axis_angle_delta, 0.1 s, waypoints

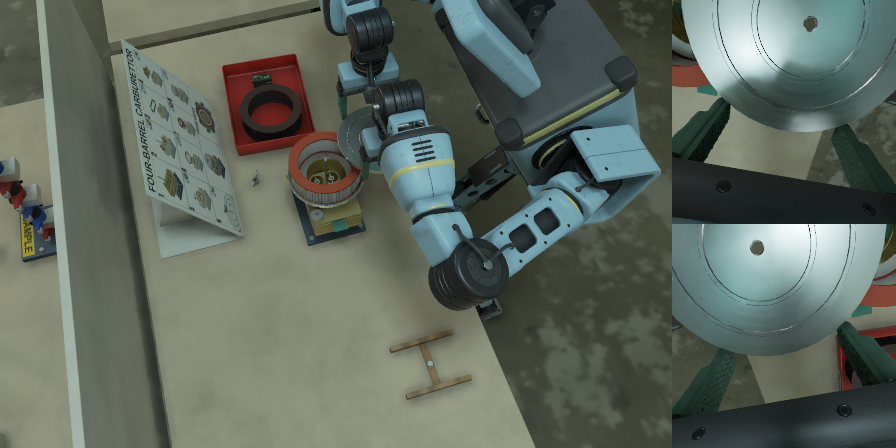R 376 -81 239, 0 4 -100, 100 -1 0, 92. L 378 75 239, -1 -5 -100, -100 2 1, 92. Base. Camera 664 686 1236, -13 -46 -88, -96 28 -1

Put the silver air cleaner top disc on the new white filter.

right position: 3.5 0.9 0.4; rotation: 0.92 0.14 0.36 2.5; gripper: 9.0
left position: 3.7 -0.9 0.2; rotation: -0.81 -0.31 0.50 2.9; gripper: 9.0
base: 0.0 0.0 0.0
